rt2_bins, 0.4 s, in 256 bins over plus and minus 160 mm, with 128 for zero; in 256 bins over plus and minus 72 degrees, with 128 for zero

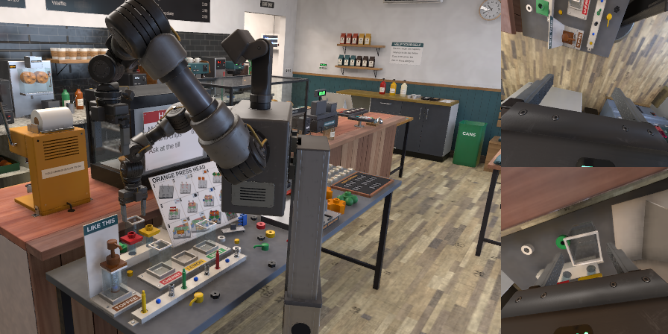R 591 -317 133, 0 1 -100, -58 -82 0, 80. L 438 181 564, 0 0 -100, -87 50 0, 110. Base. Camera -60 1241 856, 10 -95 -29, -99 -12 3

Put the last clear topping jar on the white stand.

0 128 128 109 128 128 128 69 128 128 128 128 128 128 0 128 128 128
